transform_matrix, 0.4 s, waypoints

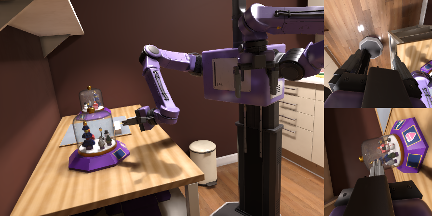R 553 -251 166, 50 -85 -18, -10 16 -98, 1. L 362 250 302, 0 0 -100, 71 -71 0, 94. Base. Camera 1022 619 459, -60 -76 -24, -77 63 -10
right matrix: -0.863 -0.096 0.496 0.553 -0.506 0.156 -0.849 -0.251 0.004 -0.983 -0.183 0.166; gripper: 0.001
left matrix: 0.707 0.707 0.001 0.362 0.707 -0.707 0.001 0.250 0.001 0.000 -1.000 0.302; gripper: 0.094
base: 0.000 0.000 0.000

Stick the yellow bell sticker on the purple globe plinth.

right matrix: -0.897 -0.082 0.435 0.580 -0.443 0.166 -0.881 -0.212 0.000 -0.983 -0.185 0.066; gripper: 0.002
left matrix: 0.707 0.707 0.000 0.362 0.707 -0.707 0.000 0.250 0.000 0.000 -1.000 0.302
